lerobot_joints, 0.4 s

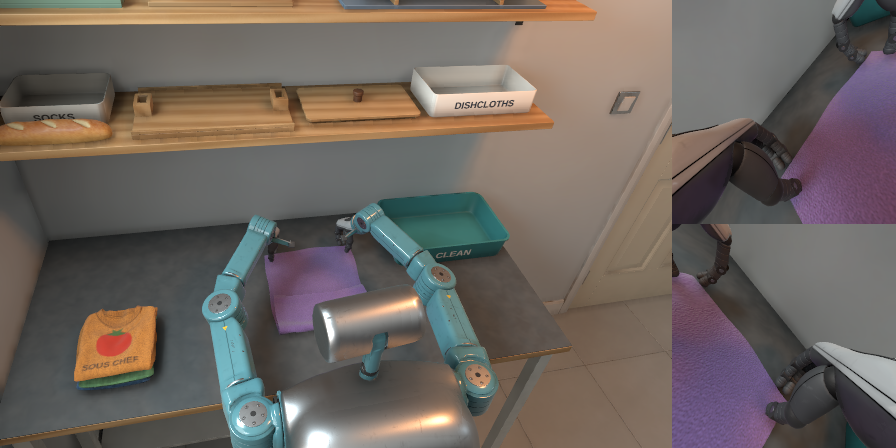R joints 112 10 -76 40 69 -63 17, 807 -117 826, 0 0 -100, 97 24 0, 24, tips 15 27 125, 21 66 126, 4 66 126. L joints 111 12 -75 45 67 -64 19, 802 121 825, 0 0 -100, -97 24 -1, 24, tips 15 -27 124, 21 -66 125, 4 -66 125. Torso joints 80. Base. Camera -370 258 1950, 74 -21 -64, -22 -97 7
{"right_j1.pos": 111.8, "right_j2.pos": 10.3, "right_j3.pos": -75.7, "right_j4.pos": 40.3, "right_j5.pos": 68.8, "right_j6.pos": -63.4, "right_j7.pos": 16.6, "right_grip.pos": 25, "right_thumb_x.pos": 15.2, "right_thumb_y.pos": 27.5, "right_thumb_z.pos": 124.6, "right_index_x.pos": 21.0, "right_index_y.pos": 66.1, "right_index_z.pos": 125.6, "right_middle_x.pos": 4.1, "right_middle_y.pos": 66.1, "right_middle_z.pos": 125.7, "left_j1.pos": 111.1, "left_j2.pos": 12.4, "left_j3.pos": -75.1, "left_j4.pos": 44.5, "left_j5.pos": 67.4, "left_j6.pos": -64.2, "left_j7.pos": 18.9, "left_grip.pos": 25, "left_thumb_x.pos": 14.7, "left_thumb_y.pos": -27.3, "left_thumb_z.pos": 124.1, "left_index_x.pos": 20.7, "left_index_y.pos": -66.3, "left_index_z.pos": 125.2, "left_middle_x.pos": 4.1, "left_middle_y.pos": -66.2, "left_middle_z.pos": 125.3, "t1.pos": 80.4, "forward.pos": 0.0, "left.pos": 0.0, "turn_left.pos": 0.0}

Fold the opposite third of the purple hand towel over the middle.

{"right_j1.pos": 111.4, "right_j2.pos": 10.3, "right_j3.pos": -75.7, "right_j4.pos": 40.6, "right_j5.pos": 68.5, "right_j6.pos": -63.1, "right_j7.pos": 16.8, "right_grip.pos": 25, "right_thumb_x.pos": 15.3, "right_thumb_y.pos": 27.2, "right_thumb_z.pos": 124.6, "right_index_x.pos": 21.0, "right_index_y.pos": 66.8, "right_index_z.pos": 125.1, "right_middle_x.pos": 4.1, "right_middle_y.pos": 66.0, "right_middle_z.pos": 125.7, "left_j1.pos": 110.9, "left_j2.pos": 11.9, "left_j3.pos": -74.9, "left_j4.pos": 43.3, "left_j5.pos": 67.8, "left_j6.pos": -64.2, "left_j7.pos": 18.2, "left_grip.pos": 25, "left_thumb_x.pos": 14.9, "left_thumb_y.pos": -27.2, "left_thumb_z.pos": 124.0, "left_index_x.pos": 20.6, "left_index_y.pos": -66.5, "left_index_z.pos": 125.2, "left_middle_x.pos": 4.1, "left_middle_y.pos": -66.6, "left_middle_z.pos": 124.8, "t1.pos": 80.4, "forward.pos": 0.0, "left.pos": 0.0, "turn_left.pos": 0.0}
